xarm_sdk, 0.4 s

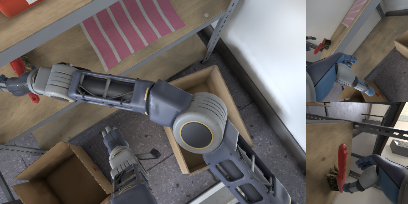R 915 224 631, 76 -1 -65, 1 100 0, 65, tips 13 1 104, 18 80 106, 3 78 105, -10 79 102. L 631 94 487, 0 0 -100, -100 0 0, 81, tips 13 10 103, 18 -89 104, 3 -89 105, -11 -90 102. Camera 513 48 1413, 18 -11 -98, -54 -84 0
right.set_servo_cartesian([915.2, 223.6, 630.6, 180.0, 49.6, 179.3])
right.set_gripper_position(681)
right.move_thumb(12.8, 1.4, 104.3)
right.move_index(17.8, 79.7, 105.6)
right.move_middle(3.5, 77.5, 105.2)
right.move_ring(-10.2, 78.8, 102.1)
left.set_servo_cartesian([630.5, 93.6, 487.1, 179.9, 0.0, -90.0])
left.set_gripper_position(850)
left.move_thumb(12.6, 10.3, 103.3)
left.move_index(17.8, -89.0, 104.3)
left.move_middle(3.4, -89.5, 105.3)
left.move_ring(-10.6, -90.1, 102.1)

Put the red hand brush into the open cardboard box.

right.set_servo_cartesian([918.2, 227.5, 630.9, 179.8, 50.2, 179.6])
right.set_gripper_position(680)
right.move_thumb(13.0, 1.2, 104.2)
right.move_index(17.9, 77.9, 104.9)
right.move_middle(3.4, 77.7, 105.3)
right.move_ring(-10.2, 78.6, 102.1)
left.set_servo_cartesian([630.5, 93.6, 487.2, 179.9, 0.0, -90.0])
